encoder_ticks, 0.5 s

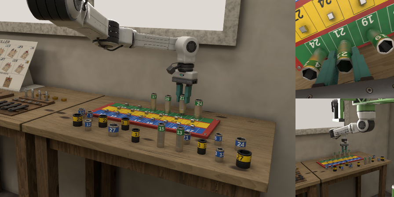R joints -19 75 88 63 -76 -85 -31, 896 -166 69, 0 0 -100, 22 97 0, 28. Torso joints 484. Base. Camera -248 -522 356, 88 40 -24, 42 -91 4
1832,2907,3051,2763,1182,1078,1692,28,484,0,0,2048

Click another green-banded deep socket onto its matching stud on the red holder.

1837,2893,3053,2749,1192,1089,1700,0,483,0,0,2048
